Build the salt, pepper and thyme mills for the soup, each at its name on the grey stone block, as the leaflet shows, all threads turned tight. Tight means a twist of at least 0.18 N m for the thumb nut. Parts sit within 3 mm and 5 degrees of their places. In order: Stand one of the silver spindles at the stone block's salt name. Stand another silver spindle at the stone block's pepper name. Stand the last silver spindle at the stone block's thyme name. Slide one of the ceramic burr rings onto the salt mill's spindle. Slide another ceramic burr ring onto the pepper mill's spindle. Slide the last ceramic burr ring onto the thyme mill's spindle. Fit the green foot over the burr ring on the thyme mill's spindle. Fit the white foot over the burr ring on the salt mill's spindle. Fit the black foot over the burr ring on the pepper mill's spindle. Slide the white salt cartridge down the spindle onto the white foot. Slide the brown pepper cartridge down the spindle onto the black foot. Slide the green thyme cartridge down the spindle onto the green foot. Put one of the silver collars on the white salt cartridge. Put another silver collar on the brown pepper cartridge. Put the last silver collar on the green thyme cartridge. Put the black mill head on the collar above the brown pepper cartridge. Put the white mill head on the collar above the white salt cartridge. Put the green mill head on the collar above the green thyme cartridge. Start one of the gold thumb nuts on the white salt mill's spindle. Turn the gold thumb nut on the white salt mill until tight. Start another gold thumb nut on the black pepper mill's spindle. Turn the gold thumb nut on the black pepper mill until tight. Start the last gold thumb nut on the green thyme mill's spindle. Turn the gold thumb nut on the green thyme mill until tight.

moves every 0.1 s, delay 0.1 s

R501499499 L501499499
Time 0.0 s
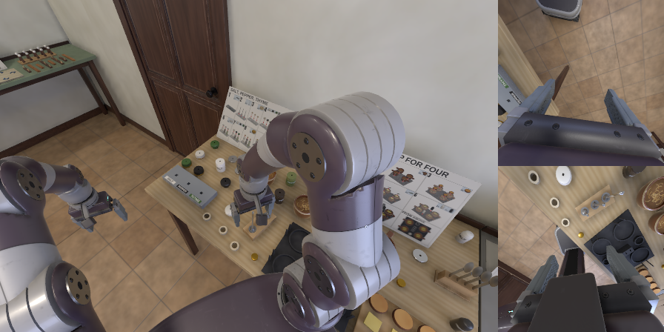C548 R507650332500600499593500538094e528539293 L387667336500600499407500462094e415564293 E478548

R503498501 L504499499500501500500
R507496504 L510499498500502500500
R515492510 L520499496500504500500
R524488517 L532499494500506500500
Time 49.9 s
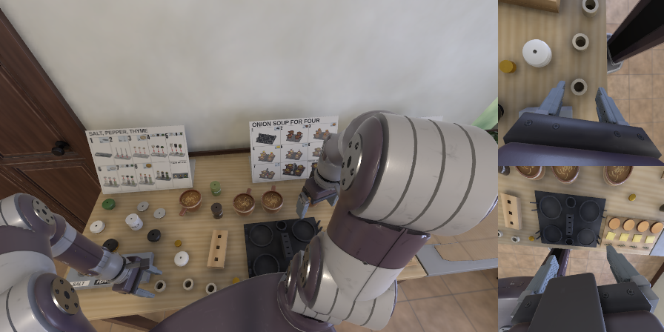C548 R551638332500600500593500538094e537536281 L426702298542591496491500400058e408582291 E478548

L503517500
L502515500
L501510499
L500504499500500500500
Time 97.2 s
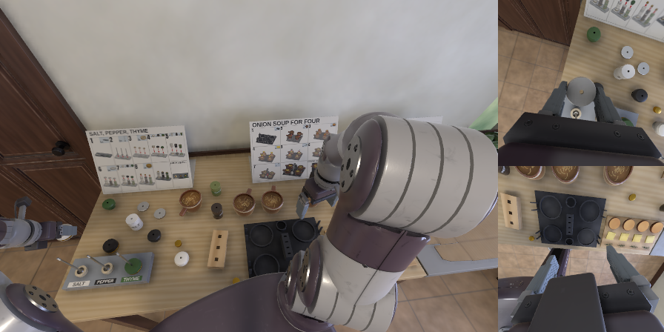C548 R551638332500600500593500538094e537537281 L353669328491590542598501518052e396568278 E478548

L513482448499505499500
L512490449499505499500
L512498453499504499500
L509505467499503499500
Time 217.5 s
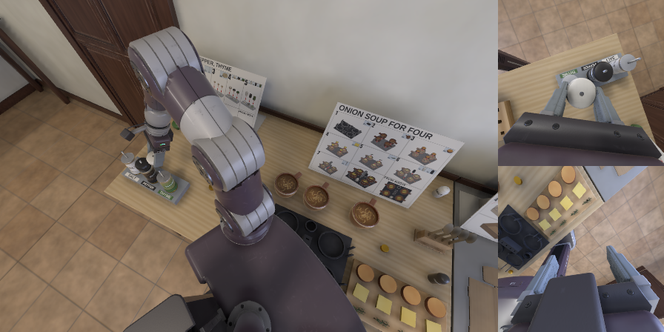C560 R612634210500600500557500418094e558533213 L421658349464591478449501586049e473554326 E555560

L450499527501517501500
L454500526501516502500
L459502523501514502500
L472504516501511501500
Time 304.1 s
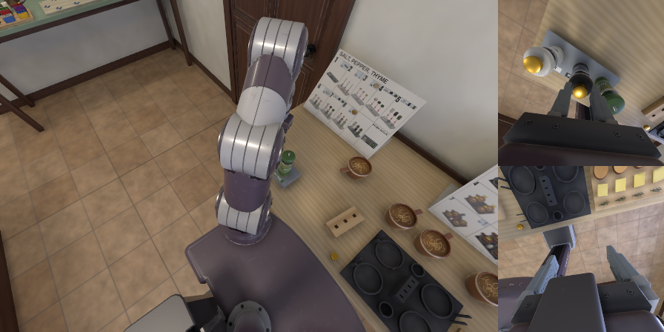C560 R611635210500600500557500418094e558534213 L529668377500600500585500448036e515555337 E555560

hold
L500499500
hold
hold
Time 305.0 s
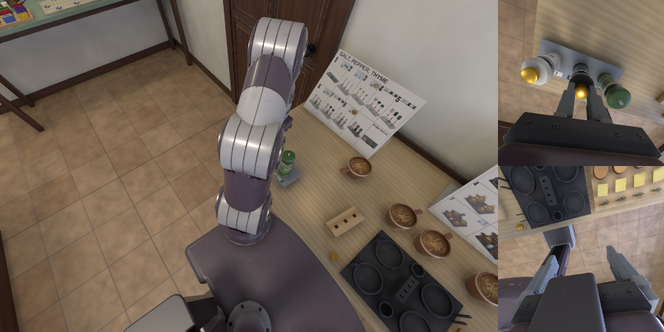C560 R611635210500600500557500418094e558534213 L529668377500600500564500423025e516555337 E555560

L499499500500557500500
L499499500501556500500
L500499500501556500500
L500499499501557501500
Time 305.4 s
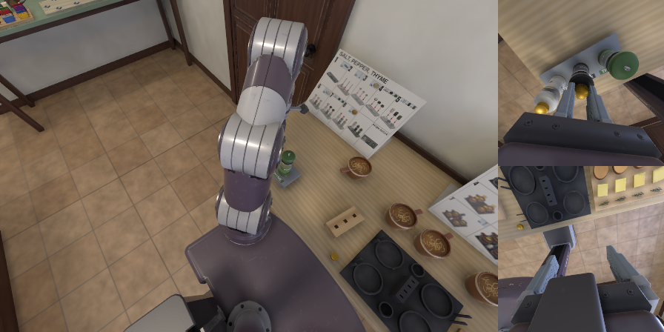C560 R611635210500600500557500418094e558534213 L528668377500600500486500401025e515555337 E555560

L500499499501557501500
L500499500501556500500
L500499500501556500500
L500499500501556500500
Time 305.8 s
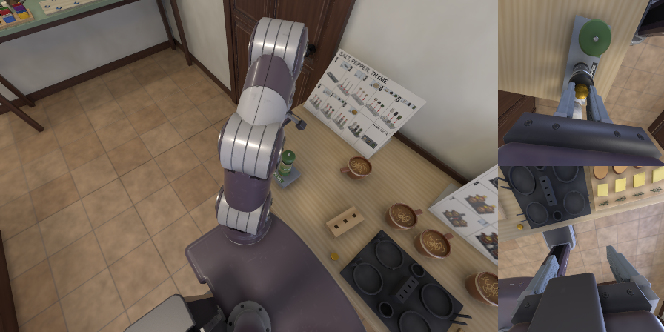C560 R611635210500600500557500418094e558534213 L528668377500600500417500444025e516555337 E555560

L500499499500557500500
L500499499500557500500
L500499499501556500500
L500499499501556500500
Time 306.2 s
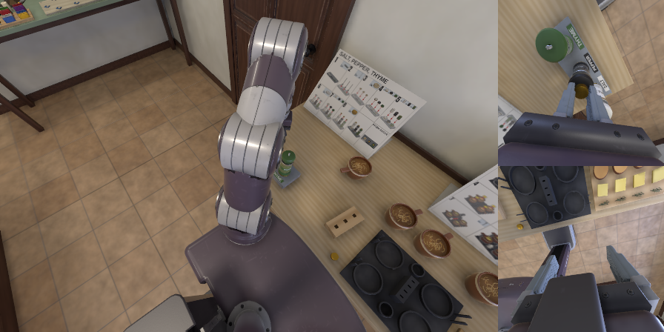C560 R611635210500600500557500418094e558534213 L528668377500600500403500524025e515555337 E555560

L500499499500557501500
L500499499500557501500
L500499499501556501500
L500499499501556500500
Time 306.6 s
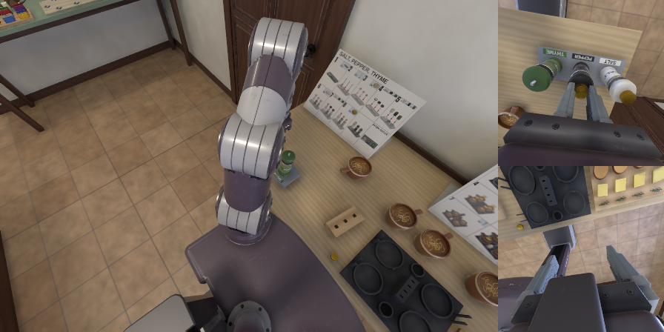C560 R611635210500600500557500418094e558534213 L528668377500600500452500588025e515555337 E555560

L499499500501557500500
L499499500501557501500
L500499500501556501500
L500499500501556501500
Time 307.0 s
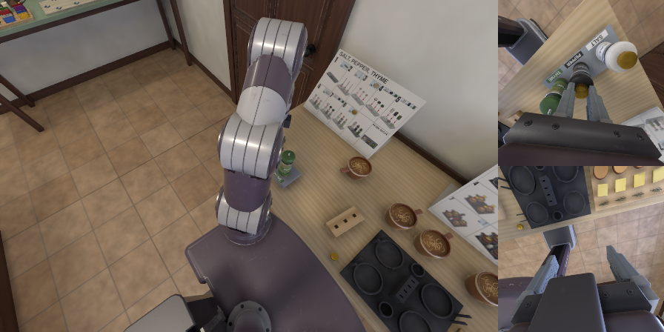C560 R611635210500600500557500418094e558534213 L528668377500600500533500595025e515555337 E555560

L500499500501557500500
L500499500501557500500
L500499499501556500500
L500499499501552500500
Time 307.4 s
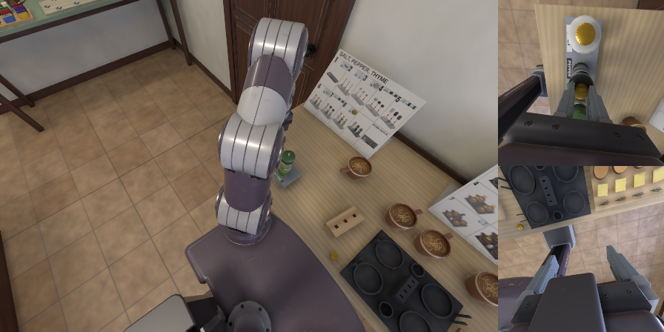C560 R611635210500600500557500418094e558534213 L528668377499600500592501539025e516556337 E555560

L500499499501534500500
hold
L500499500500502499500
hold
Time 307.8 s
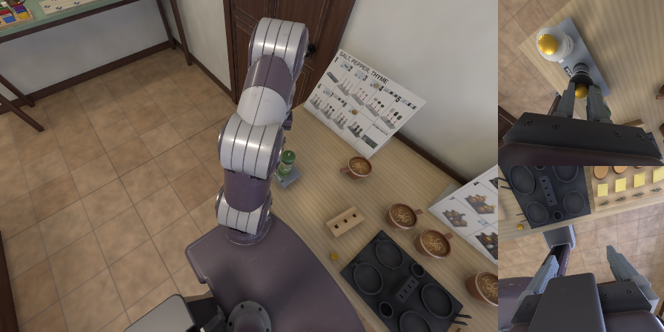C560 R611635210500600500557500418094e558534213 L528668377499600501599501490025e516555337 E555560

hold
L500499499500500500511
hold
hold
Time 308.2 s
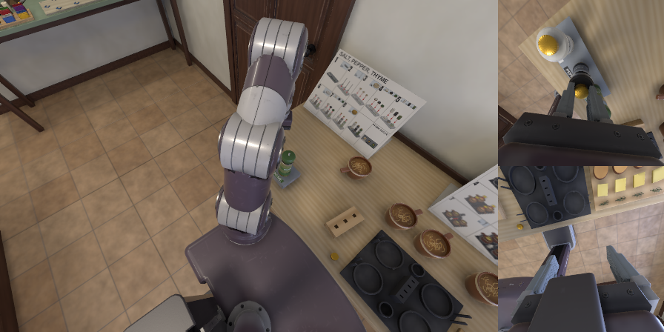C560 R611635210500600500557500418094e558534213 L528668377500600500599500490036e516555337 E555560

L500499499
L500499499500496499500
L500499499500477499500
L499499499500456500500
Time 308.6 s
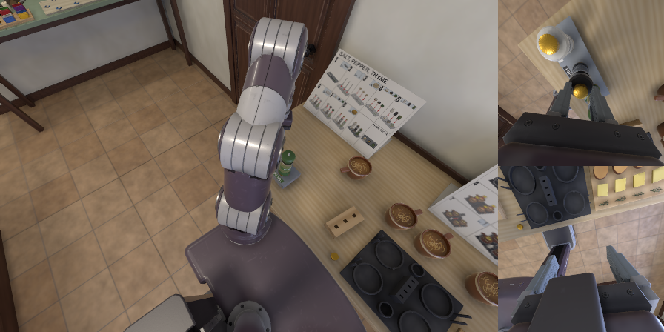C560 R611635210500600500557500418094e558534213 L529668377500600500600500496036e515555337 E555560

L500499499500445500500
L500499499500443499500
L500500499500444499500
L499500500500444500500
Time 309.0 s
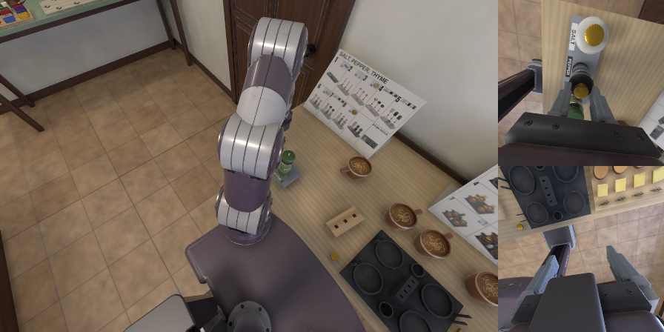C560 R611635210500600500557500418094e558534213 L528668377500600501573499568036e515555337 E555560

L500499500499444500500
L500499499500443499500
L500499499500443499500
L499499499500444499500
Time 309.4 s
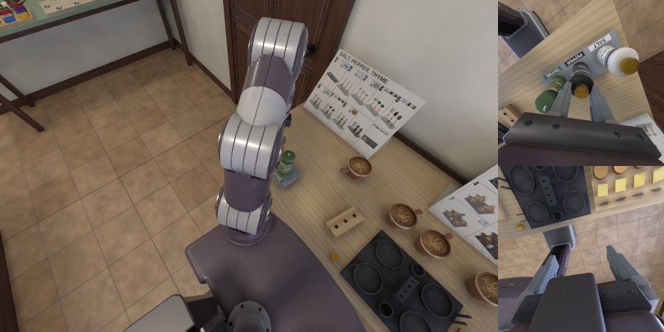C560 R611635210500600500557500418094e558534213 L528668377500600501499499600036e515555337 E555560

L500499499499444499500
L500499499499443499500
L500499500500443500500
L499500499500444500500
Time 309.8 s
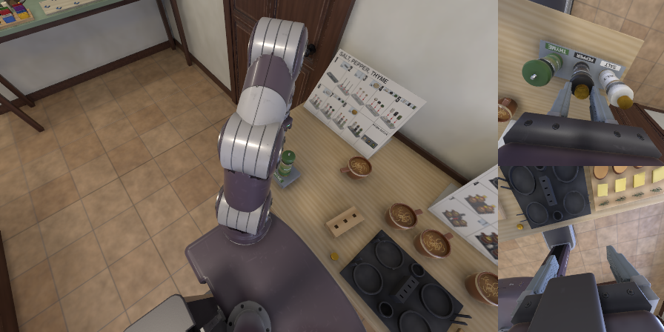C560 R611635210500600500557500418094e558534213 L529668377500600500425500566036e515555337 E555560

L500500499500444499500
L500499499500444499500
L500499500500444499500
L499499499500444499500
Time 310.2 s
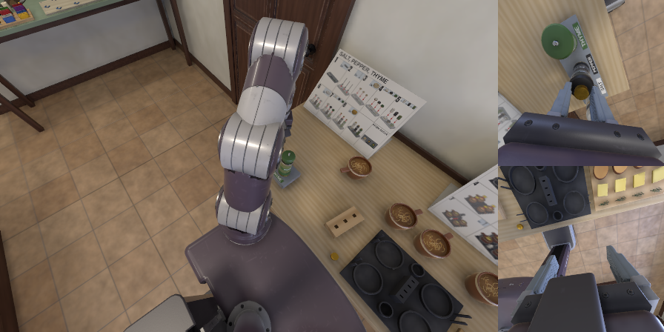C560 R611635210500600500557500418094e558534213 L529668377500600501401500490036e516555337 E555560

L499499499500443499500
L500499499500443499500
L500499500499444499500
L500499499499444499500
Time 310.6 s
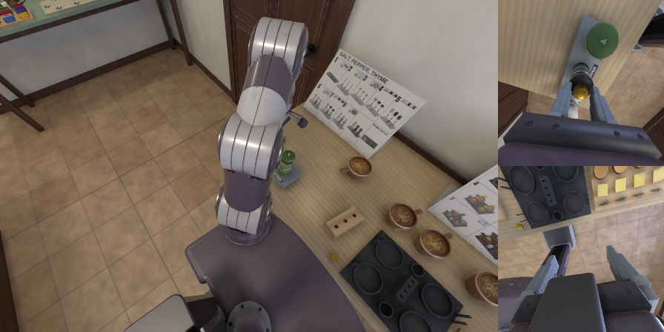C560 R611635210500600500557500418094e558534213 L528668377500600501441500419036e516555337 E555560

L500499499500443499500
L500499499500443500500
L500499499500444500500
L500500499500444499500
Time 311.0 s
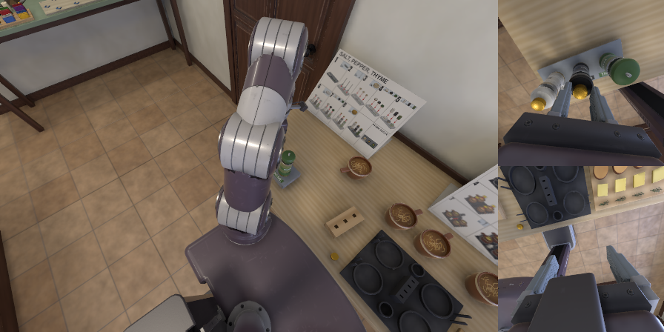C560 R611635210500600500557500418094e558534213 L529668377500600500520500402036e516555337 E555560

L499500499500444499500
L499499499500447500500
L500499500500467500500
L500499500500488500500
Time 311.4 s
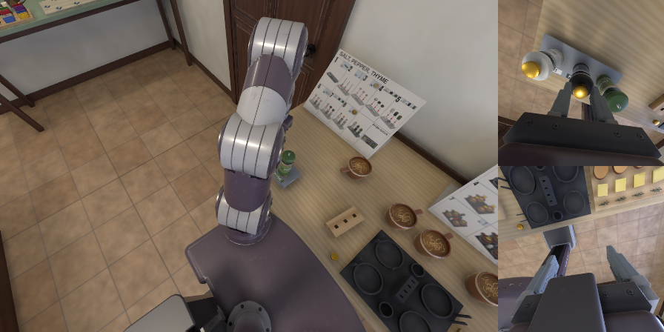C560 R611635210500600500557500418094e558534213 L528668377500600500583500444036e515555337 E555560

hold
L500499499500500500476
hold
hold
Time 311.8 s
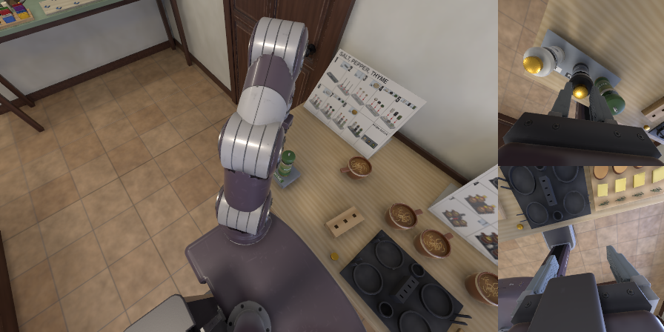C560 R611635210500600500557500418094e558534213 L529668377500600500585500448025e516555337 E555560

hold
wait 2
L499499499500523500500
L499499499501546500500
L500499499501556501500
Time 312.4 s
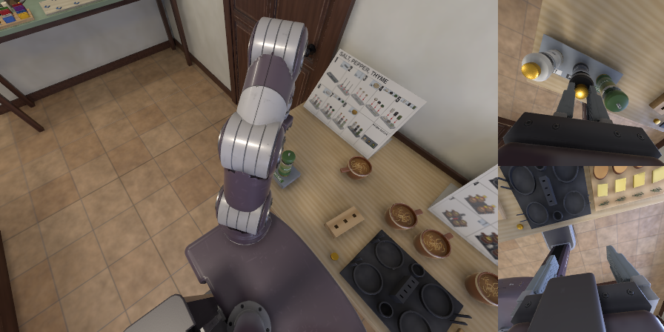C560 R611635210500600500557500418094e558534213 L528668377500600500571500430025e515555337 E555560

L500499499501557501500
L500499500500557501500
L499499500500556500500
L499499500501556500500
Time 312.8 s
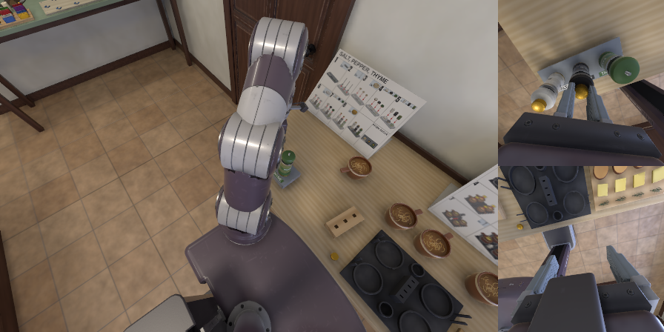C560 R611635210500600500557500418094e558534213 L529668377500600500496500400025e516555337 E555560

L500499500501556500500
L500499499501557501500
L500499499501557500500
L500499499501556500500
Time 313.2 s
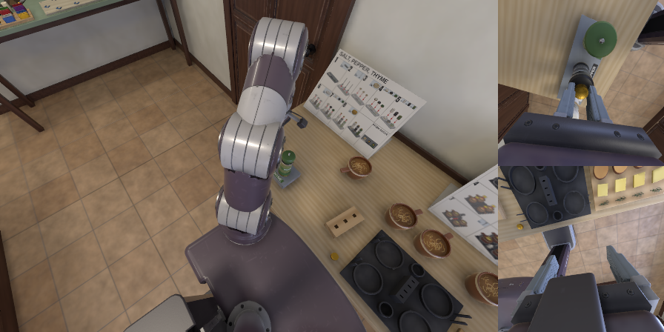C560 R611635210500600500557500418094e558534213 L528668377500600500423500436025e516555337 E555560

L500499500500556500500
L500499500500557500500
L500499499501557500500
L500499499501556500500
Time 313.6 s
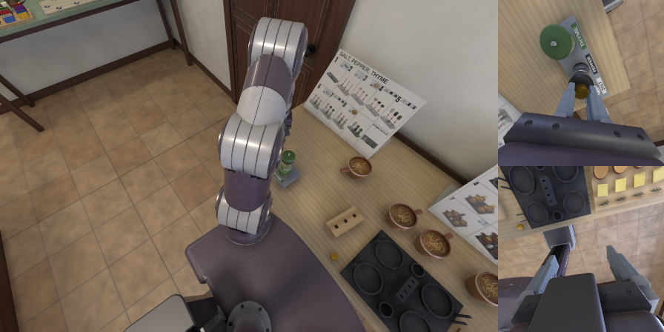C560 R611635210500600500557500418094e558534213 L528668377500600500401500513025e516555337 E555560

L500499499500556501500
L500499499500557501500
L500499499501557501500
L500499499501556500500
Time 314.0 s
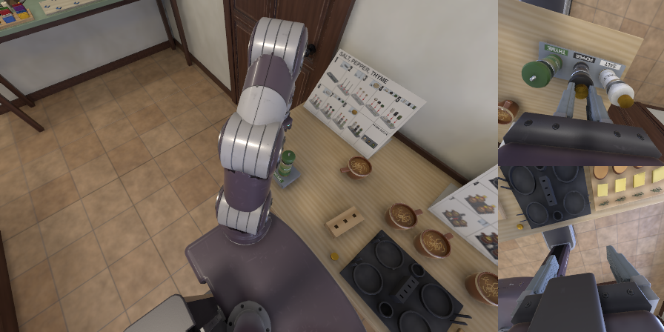C560 R611635210500600500557500418094e558534213 L528668377500600500443500582025e515555337 E555560

L500499499501556500500
L500499500501557501500
L500499500501557501500
L500499500501556501500
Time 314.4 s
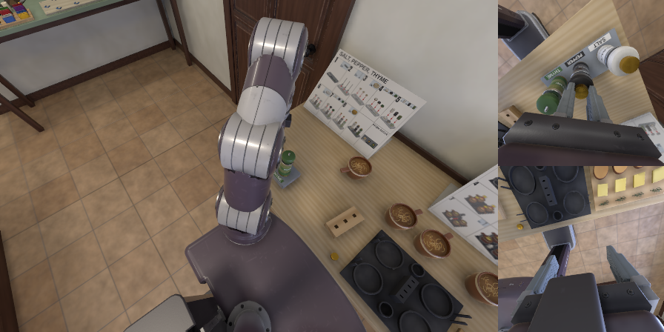C560 R611635210500600500557500418094e558534213 L529668377500600500523500597025e516555337 E555560

L500499500501556500500
L500499499501557500500
L500499499501557500500
L500499499501556500500
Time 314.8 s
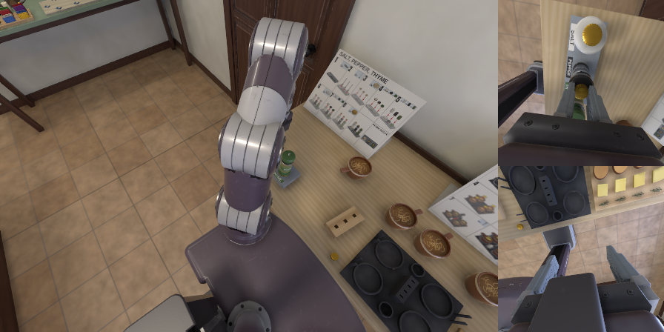C560 R611635210500600500557500418094e558534213 L529668377499600500587500549025e516555337 E555560

L500499500500552500500
L500499500500533500500
L500499499500513499500
hold
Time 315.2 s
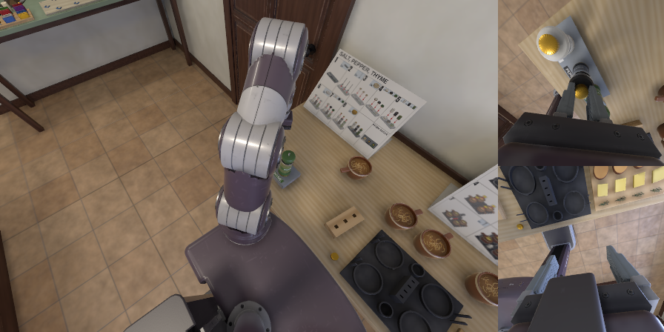C560 R611635210500600500557500418094e558534213 L528668377499600500600501490025e516556337 E555560

hold
L500499499500499500511
hold
hold
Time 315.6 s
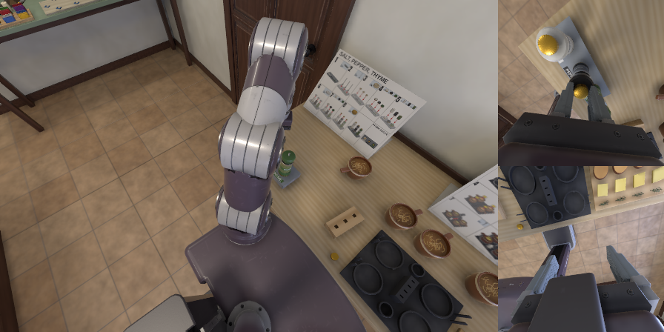C560 R611635210500600500557500418094e558534213 L528668377500600500600500490036e516555337 E555560

hold
L499500499500497500500
L500500499500477499500
L500499499500456499500
